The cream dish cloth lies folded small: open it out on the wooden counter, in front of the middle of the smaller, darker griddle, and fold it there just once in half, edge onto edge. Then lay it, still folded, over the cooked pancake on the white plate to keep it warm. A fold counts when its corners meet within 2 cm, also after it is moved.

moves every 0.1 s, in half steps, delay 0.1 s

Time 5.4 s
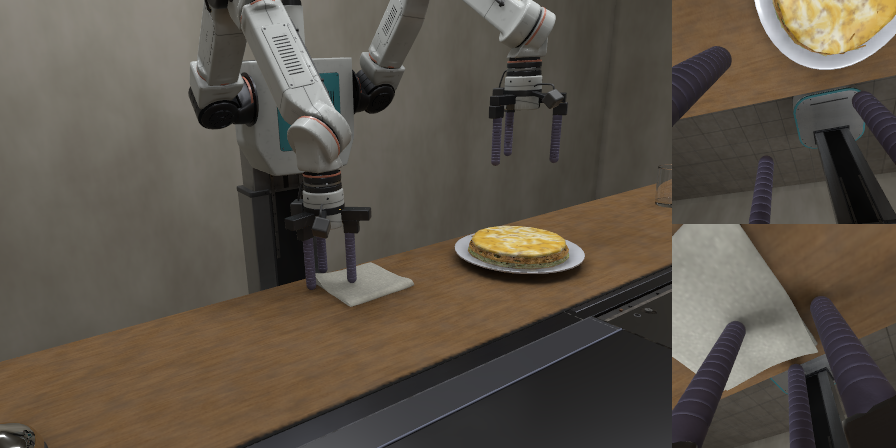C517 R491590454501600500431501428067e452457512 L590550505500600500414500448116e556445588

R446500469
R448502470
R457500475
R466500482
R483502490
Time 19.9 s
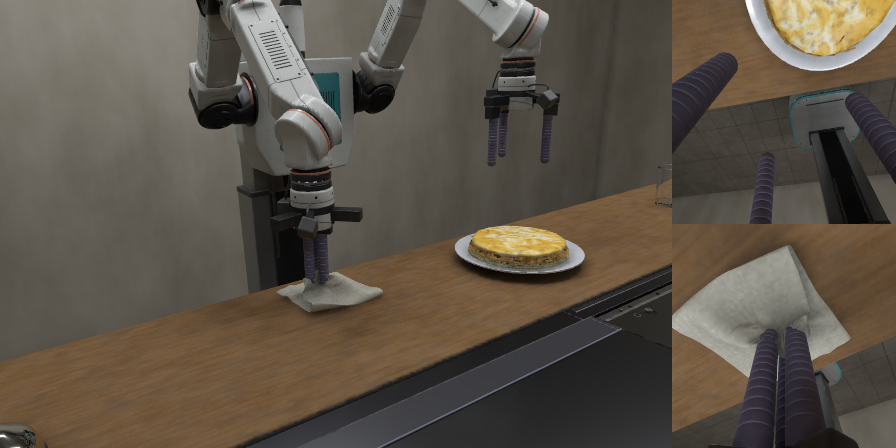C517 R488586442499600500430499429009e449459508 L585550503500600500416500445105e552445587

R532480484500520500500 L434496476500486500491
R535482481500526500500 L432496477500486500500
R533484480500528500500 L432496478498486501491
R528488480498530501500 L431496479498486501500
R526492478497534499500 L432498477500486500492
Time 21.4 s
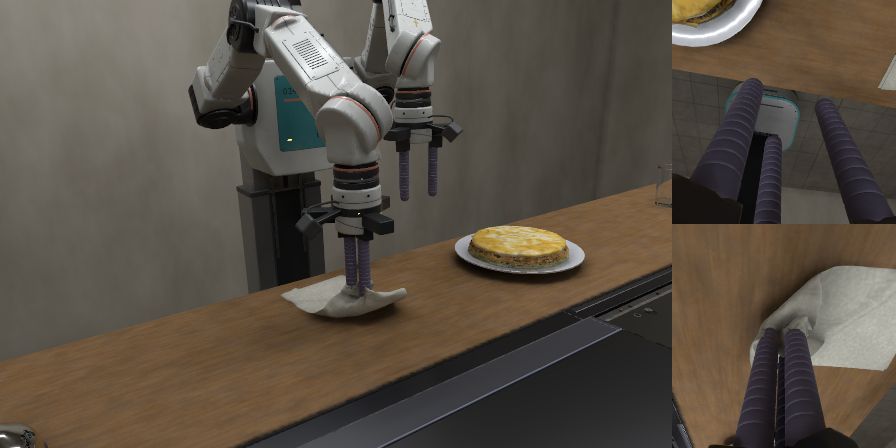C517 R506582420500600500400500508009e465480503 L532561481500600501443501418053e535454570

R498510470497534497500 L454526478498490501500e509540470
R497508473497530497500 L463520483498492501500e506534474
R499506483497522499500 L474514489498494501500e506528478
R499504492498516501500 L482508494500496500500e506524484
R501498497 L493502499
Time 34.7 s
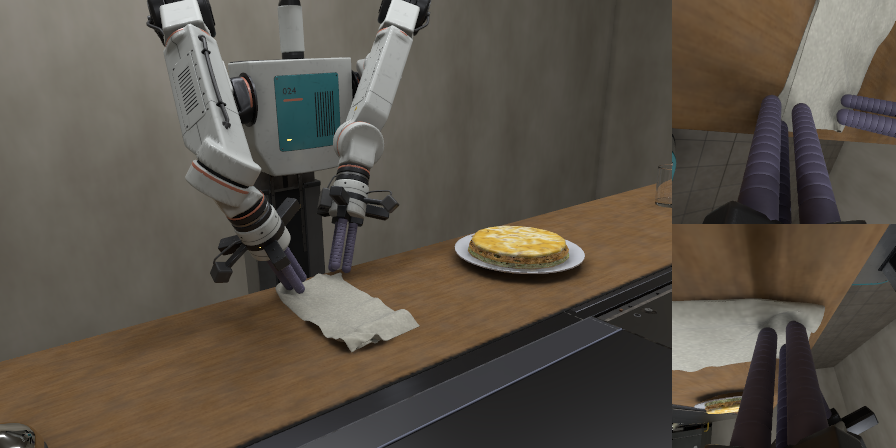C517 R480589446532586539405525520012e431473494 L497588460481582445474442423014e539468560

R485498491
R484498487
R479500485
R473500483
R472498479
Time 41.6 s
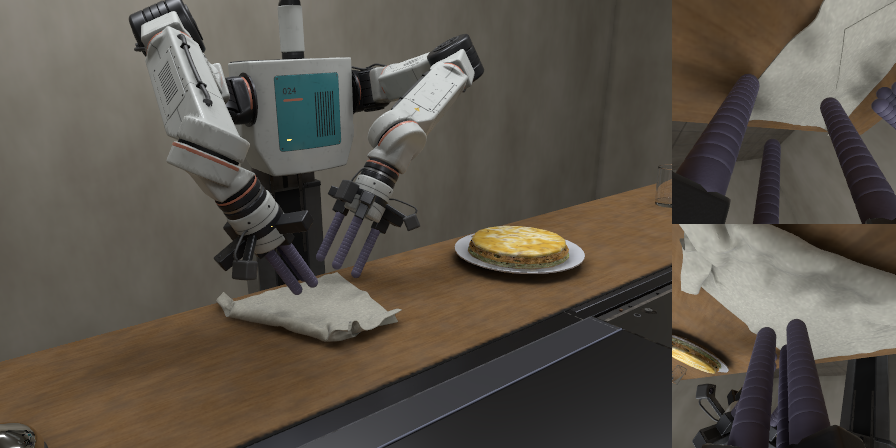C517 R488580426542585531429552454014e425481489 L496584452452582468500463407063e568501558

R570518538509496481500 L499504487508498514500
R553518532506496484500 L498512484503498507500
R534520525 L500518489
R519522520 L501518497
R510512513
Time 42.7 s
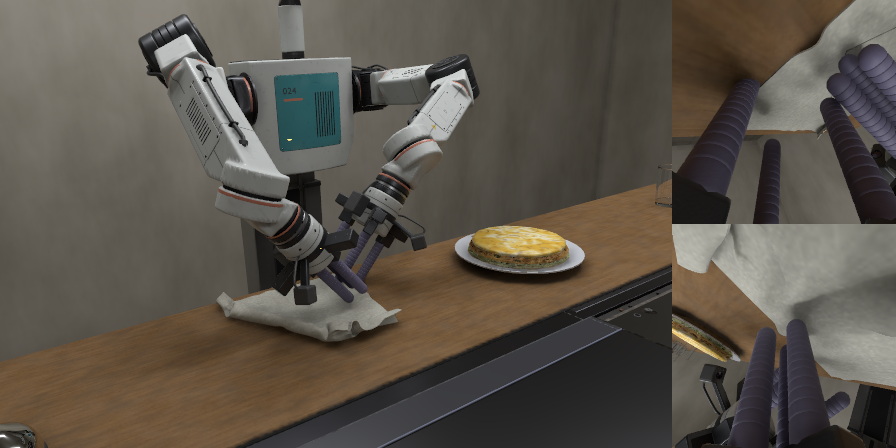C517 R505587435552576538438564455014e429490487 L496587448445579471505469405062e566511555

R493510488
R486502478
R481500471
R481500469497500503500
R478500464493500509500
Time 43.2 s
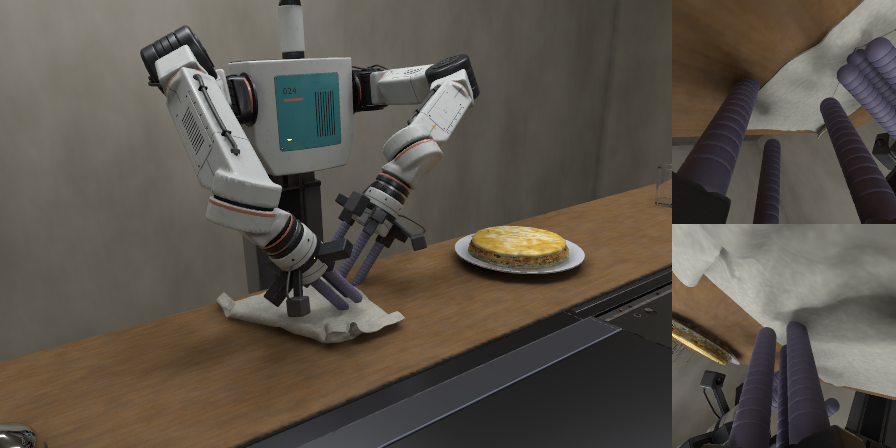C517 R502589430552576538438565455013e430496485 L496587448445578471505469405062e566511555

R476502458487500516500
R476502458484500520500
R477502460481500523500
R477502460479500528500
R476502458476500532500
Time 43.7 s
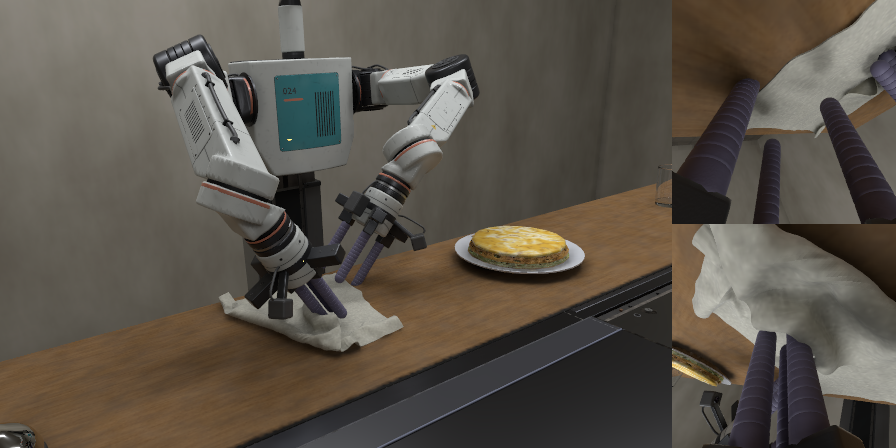C517 R496590418540587529430550449013e435498485 L496587448445578471505469405062e566511555

R476502458476500530500
R475502456476500530500
R476502458476500530500
R476502458476500530500
R472500453474502526500
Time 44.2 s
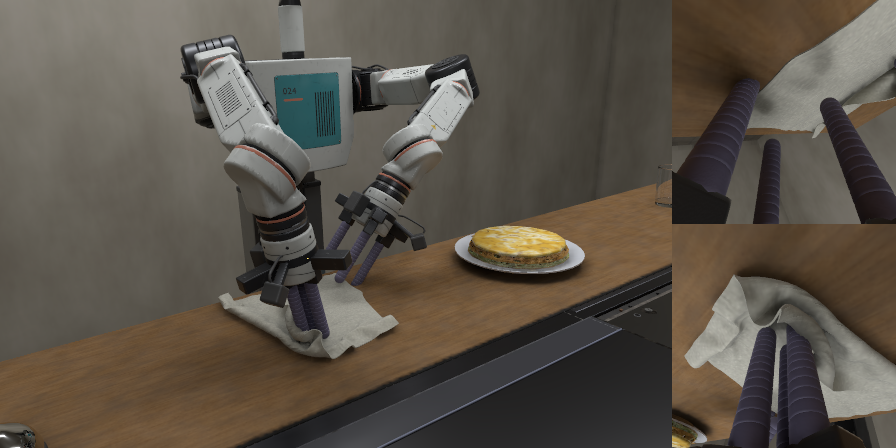C517 R489591406513599510421517441013e446498488 L496587448445578471505469405062e566511555

R470498450472502520500
R469496446468500516500
R468494444467500514497
R468494444470500511508
R469496446473500507500
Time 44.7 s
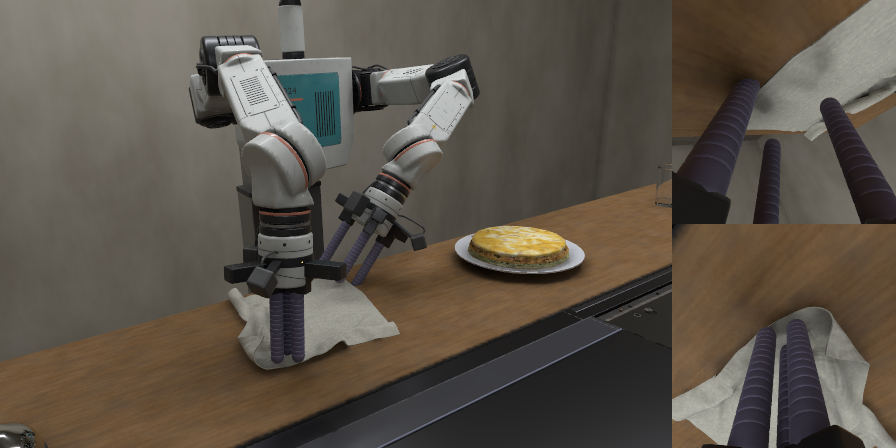C517 R480590391494598483420485442014e452496490 L496587448445578471505469405062e566511555

R469496446474500506510
R469496446474500506500
R469496446476500506490
R468488450478500505500
R477458475486500504500
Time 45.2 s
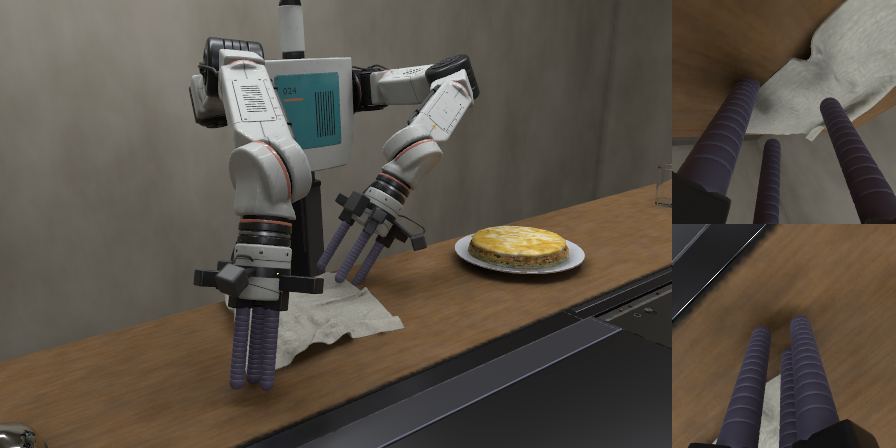C517 R471589375488591461421468448021e452499490 L496587448445578471505469405062e566511555

R487432505496500502512
R489436537513498495500
R489458563527498487516
R488472574531500485500e464458502
R489478578531498487500e468464507
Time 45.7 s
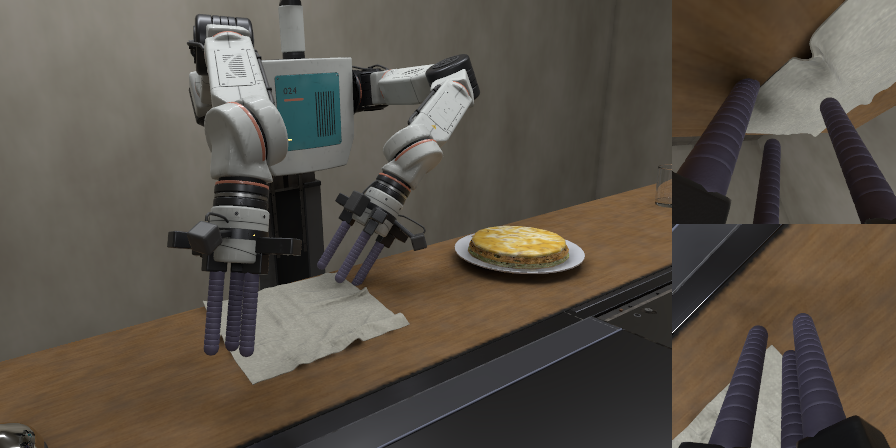C517 R467577378492593464421472446029e447486492 L496587448445578471505469405062e566511555

R494484568526498489500e470478502
R496488547518500492500
R500494526
R502498510504500498500
hold
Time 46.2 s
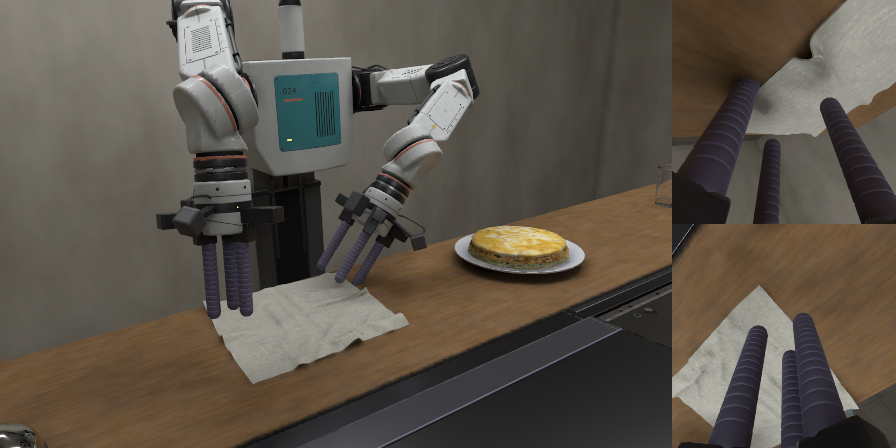C517 R465573392500598482419490442029e441477494 L496587448445579471505469405062e566511555

hold
hold
R500498504
R510498509499502498500
R531500513498508496500
R558502519495516493497
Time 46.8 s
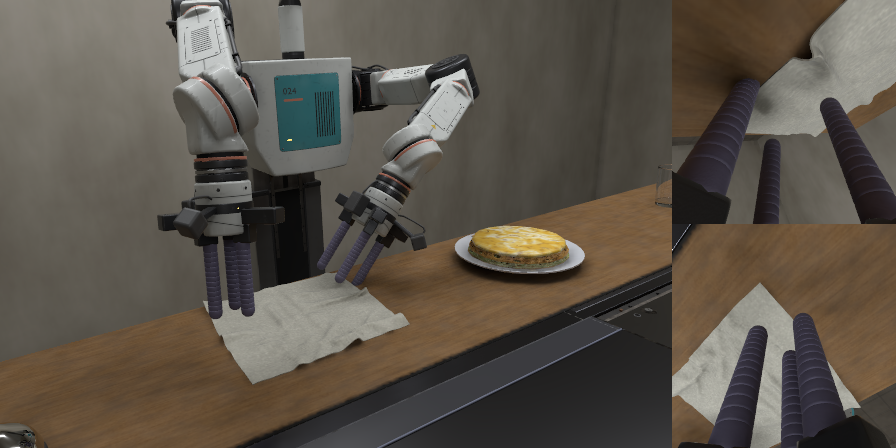C517 R466573392501598482419491442029e441477494 L496587448445579471505469405062e566511555

R582504526494522492500
R597504531495524489500
R602506531495526487497
R599510534492528486494
R597514535492528486500
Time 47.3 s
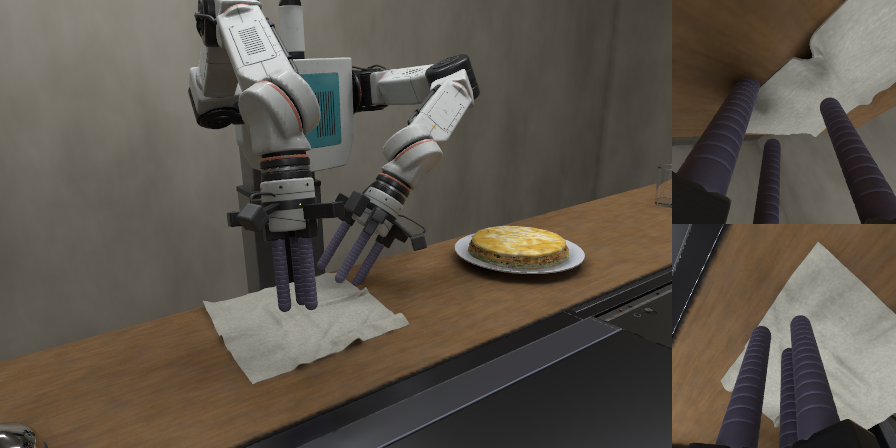C517 R488575398506597477408496461023e453475499 L496587448445579471505469405062e566511555

R589518537494528485497
R581526538493530483500
R571528535493528483500
R561526533493524483500
R546526526495518489500
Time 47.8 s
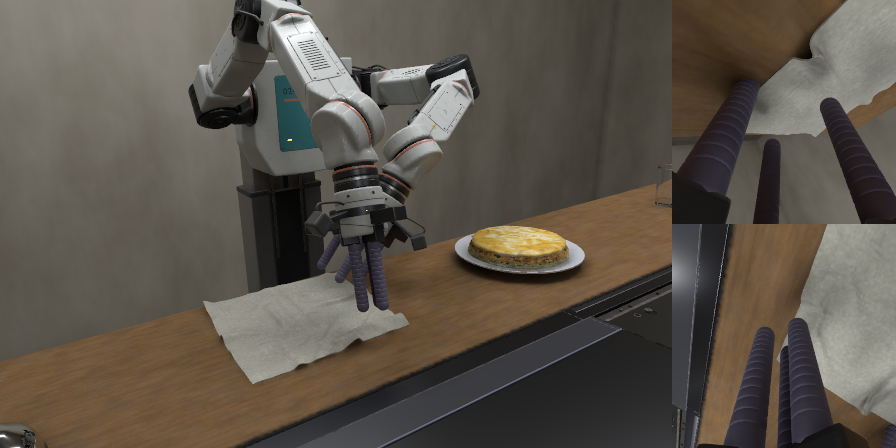C517 R512582407511594468401508488017e468475507 L496587448445579471505469405062e566511555

R527526517498508494500
R514524507499500498497
R507520501497498499500
R506510493
R507500486495500498500
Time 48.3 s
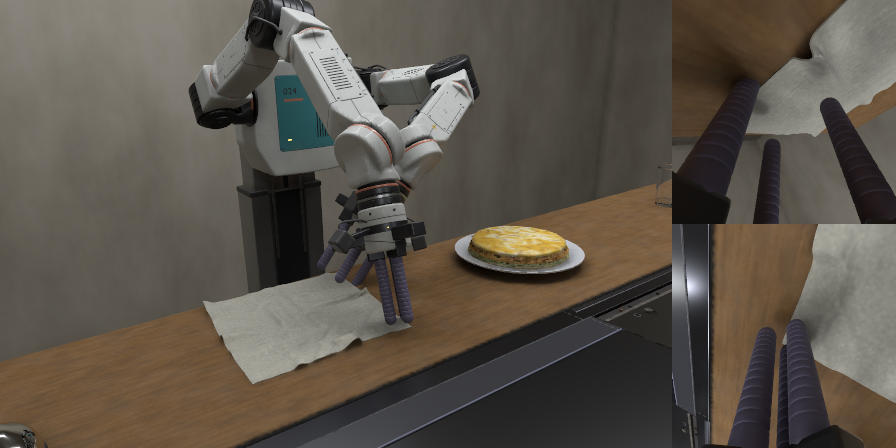C517 R520589411514592464401513495014e474478510 L496587448445578471505469405062e566511555

R509500481492500497500
R512498482492500497500
R510498487495500498500
hold
hold
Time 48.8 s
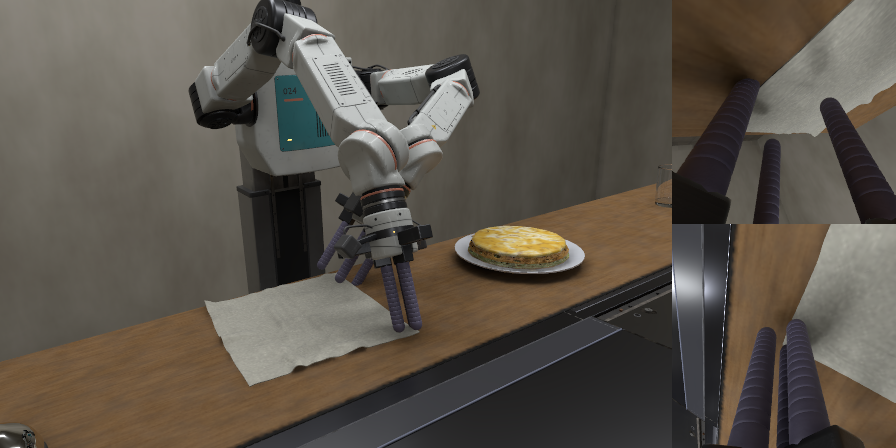C517 R523589406516590460401515495014e475482509 L496587448445578471505469405062e566511555

hold
R507500501499498498500 L505504502500498500500
R516500502499496498500 L509504501500496500500
R519500505500494500500 L513504499502494499500
R521500504498494501500 L513504499501494497500
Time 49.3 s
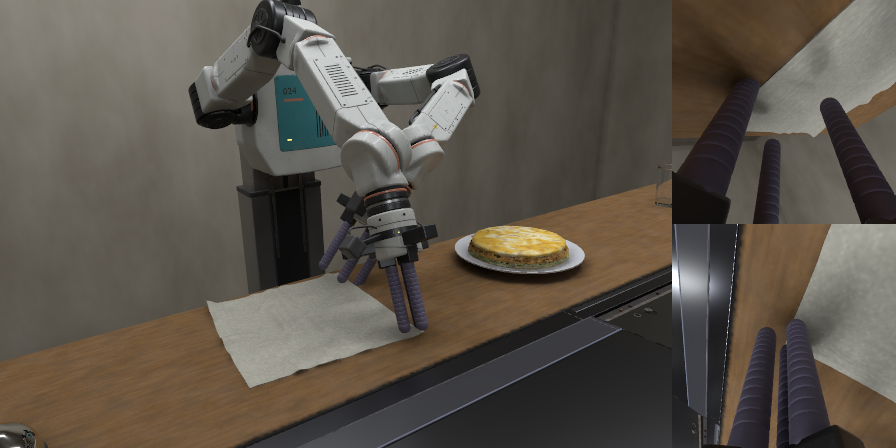C517 R525589406517590460401515492014e475482508 L497587448445578470507469405062e566511556

R521500504498494501500 L511504500499494498500
R518500506500494500500 L512504502500494500500
R512500504
hold
hold
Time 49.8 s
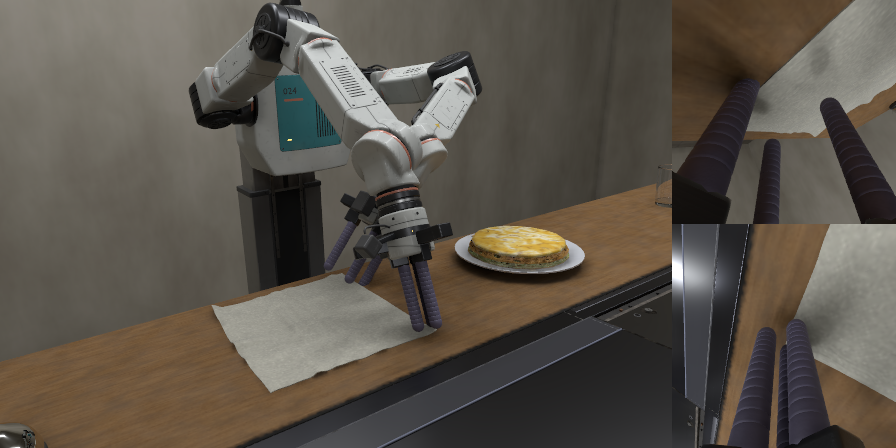C517 R529589406519590460402515488014e475484508 L500587447447578468511469406062e567510556

hold
R496482500 L502492504
R488464498500498500503 L503478507e502496499
R474460500503496501500 L503472512501500497500e503488503
R457468505505492507509 L501476519501502493500e501484502
R432474504509486511500 L501484519504506488500
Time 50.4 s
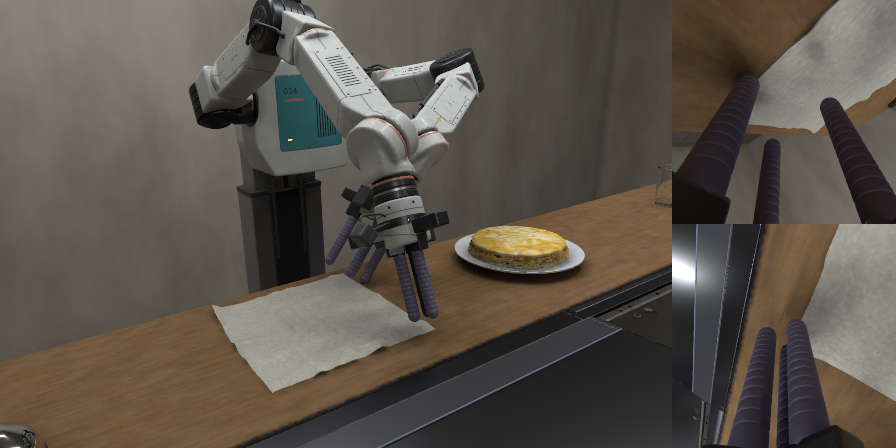C517 R527584406519590461402515487014e473480508 L500584448448579468511470405063e568507557

R415476503514484514515 L502490516506508482500
R404478503517482515500 L502494514508508477500
R400478505518480516515 L501492517508508477500
R398480510516480517500 L503492523508510477500
R400484516516478517507 L504492524508510477497
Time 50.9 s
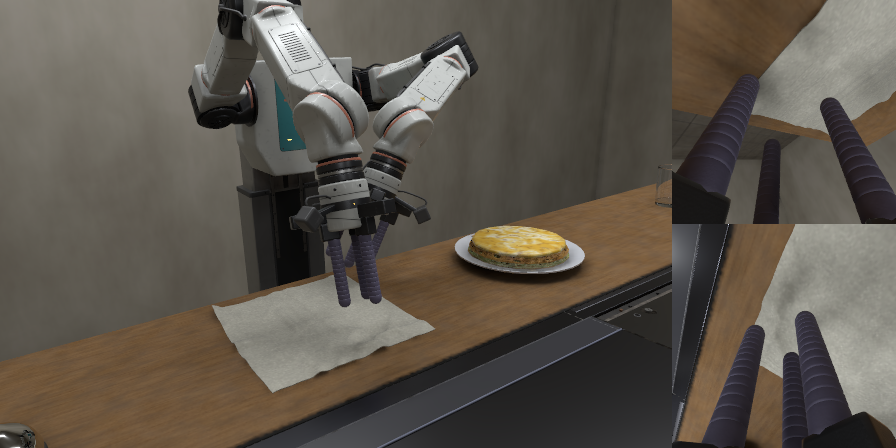C517 R503578407512596476404505472036e459472503 L501581452460589476499474404063e563498556

R405492527514474514500 L503494523508510477500
R410500533511470511507 L502496521508508477500
R411506541510470509500 L501498519508508477500
R413510545512470508507 L500496515508510477500e457498485
R415510544512468508500 L495502515510510478500e451510481
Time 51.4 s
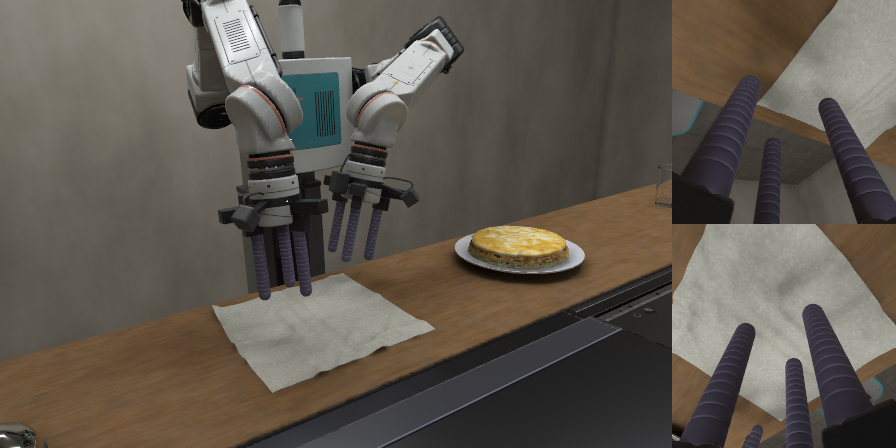C517 R477577414506599490414499448050e443464502 L502581457479597485486482403060e553491554

R418512543510470509503e462492497 L489508511513506479500e441518477
R427516543508476508500 L484514504514504481500e433532474
R441520544507482506500 L481516497511504485500
R460520539 L485514495509504490500
R478520531 L490508498506502493500
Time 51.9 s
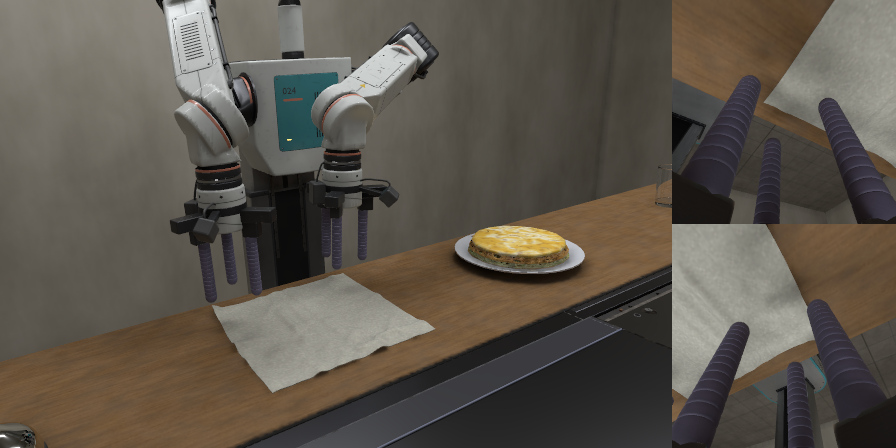C517 R456582426501600499430500428060e431459503 L498584458496600497477497403060e538495549

R492510518 L496504502502500495500
hold
hold
hold
R499498503 L502498504
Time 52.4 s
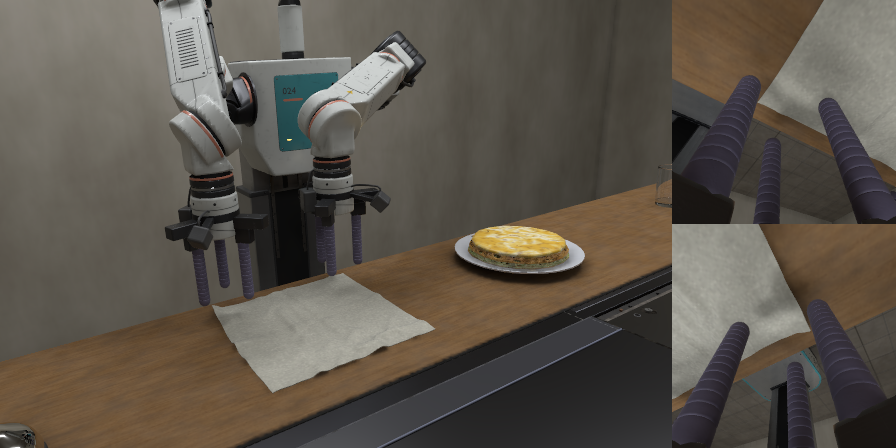C517 R453585430500600500431500428060e430458504 L497585458500600500477500403060e532498547

hold
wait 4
L502496504
hold
hold
L502498504
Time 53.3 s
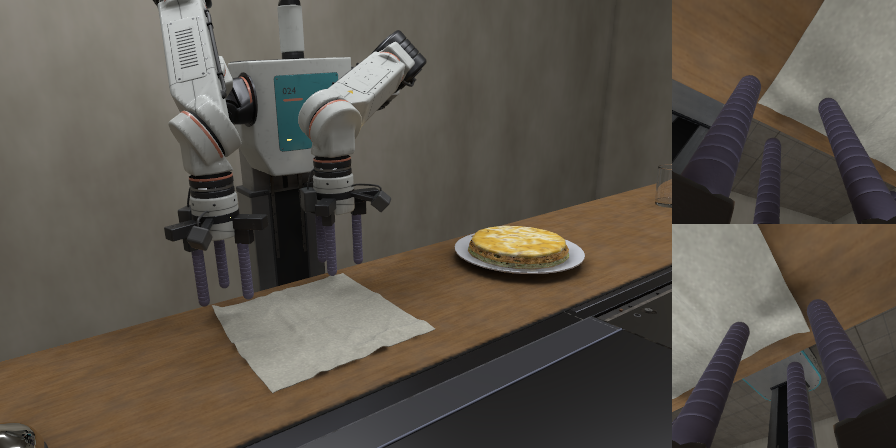C517 R453585430500600500431500428060e430458504 L497585458500600500477500403060e532498547

hold
R502500504 L502500504
R501510502 L503510503
R500520500 L503520503
R502520499 L503520501
R502516499 L503516501
R501514502 L502512504
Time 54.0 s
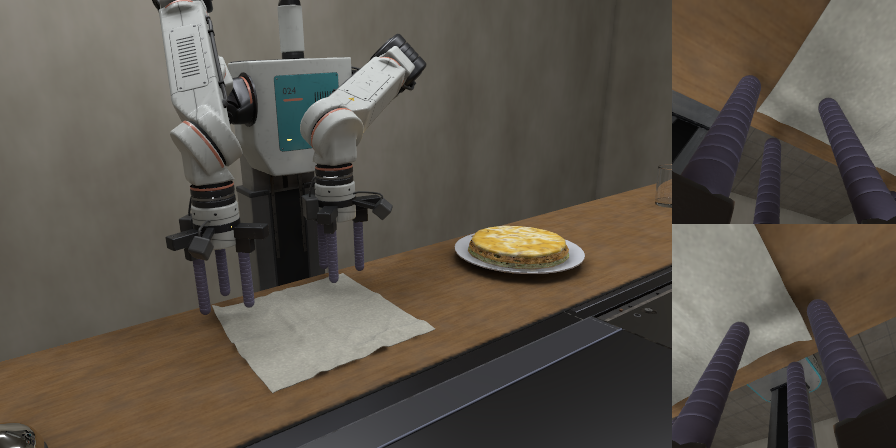C517 R453589429500600500431500428060e430460502 L498589457500600500477500403060e532500547

R502510504 L500510504
R502504504 L500506504
hold
L500504504
hold
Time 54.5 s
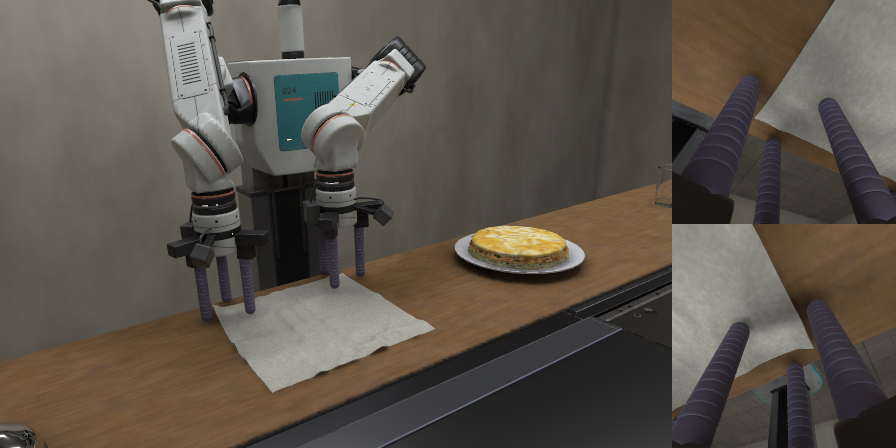C517 R453591429501600500431500428060e430462501 L498591457500600500477500403060e532502547

hold
R502504504500498500490 L499504503502500499489
R503504503500498500490 L496504502502500499477
R506504504501500502490 L496504502
R506504504501502502490 L498504501500502500466
R506504504500500500490 L500504500
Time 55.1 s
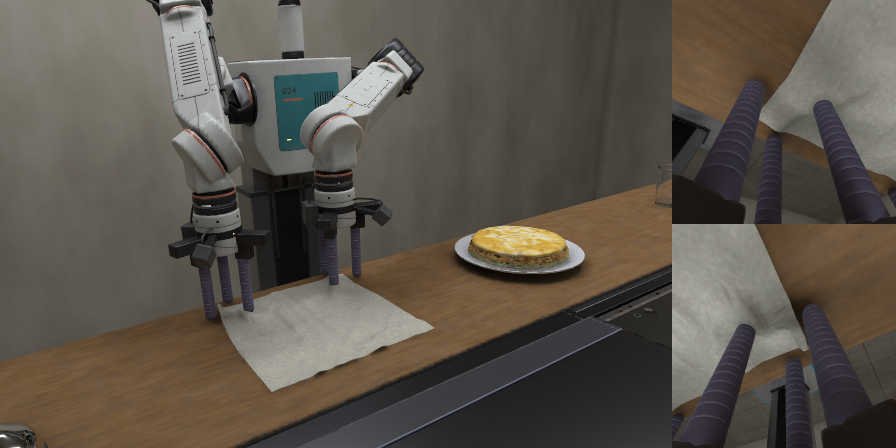C517 R454591429501600500431501428050e431462501 L497591457500600500477500403039e531502546

R503504503500500500490 L498504501500500500490
R503504503501500502490 L497504499500500500490
R502504504499500503490 L500504500502500499492
R504504505499500503490 L500504500502500499493e490526498
R502504504501500502490 L498504501e495528498
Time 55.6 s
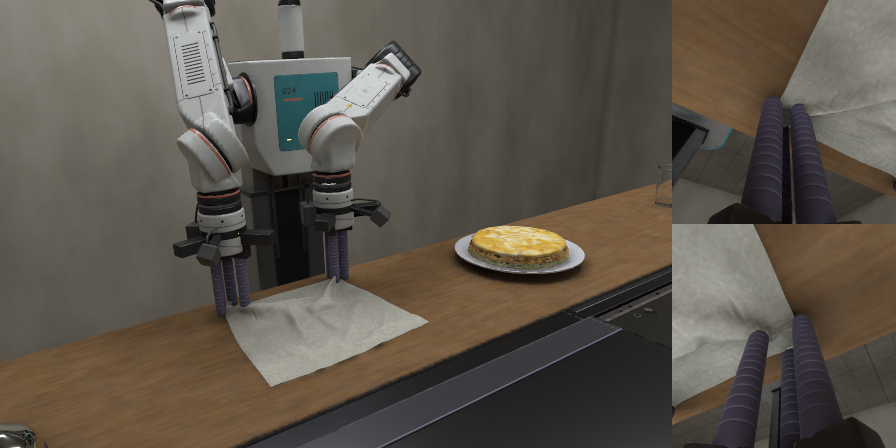C517 R456591430501600500431500428023e432462501 L496591455500600500476500403009e529504546

R503504503500500500490 L498504501500500500495e498528496
R501504502500500500493 L498504501500500500495e497524497
R501504502500500500494 L498504501500500500495e490520496
R499504503501500502495 Le490514498
R499504503499500503495
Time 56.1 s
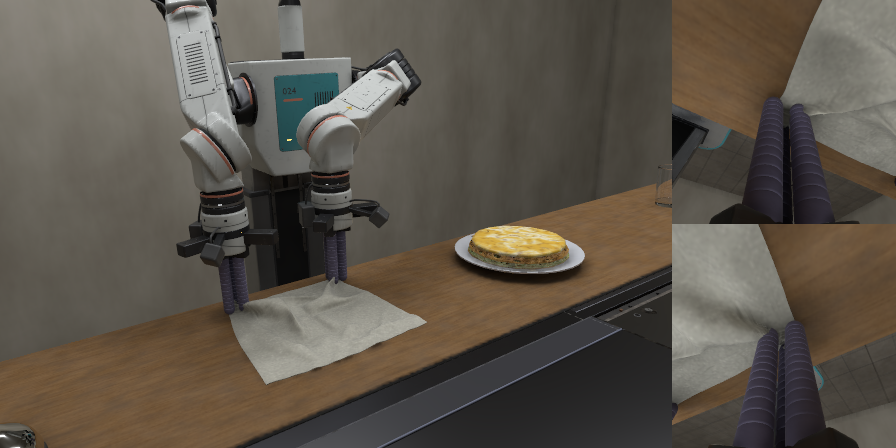C517 R457591430501600500431501428009e432462501 L496591455500600500476500403009e529508546

R499504503498500501495
hold
hold
R502492504 L501492502494500500500
R503478503 L502478499490500502500
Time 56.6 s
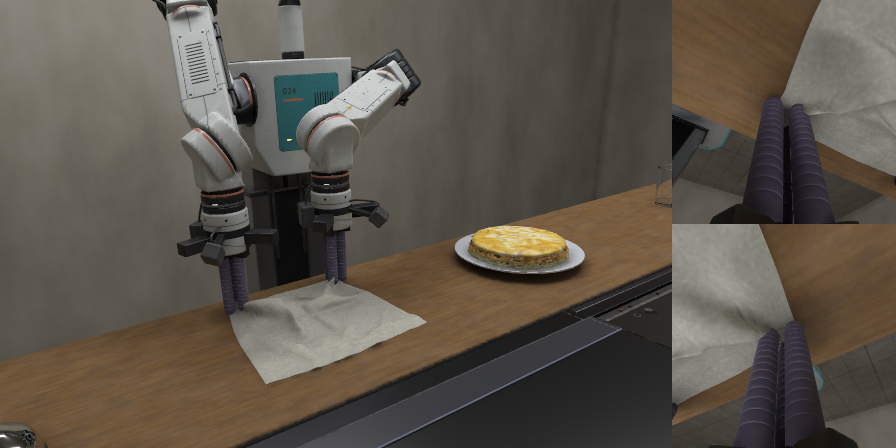C517 R457591430501600500431500427009e432462501 L496591455500600500476500403009e529508546

R505468502 L504468498488500503500
R506464504 L503464501488500503500
R505464502500502500500 L502466499487500501500
R504462498 L503468497486500502500e529478512
R506448493500502500500 L504460494477502503500
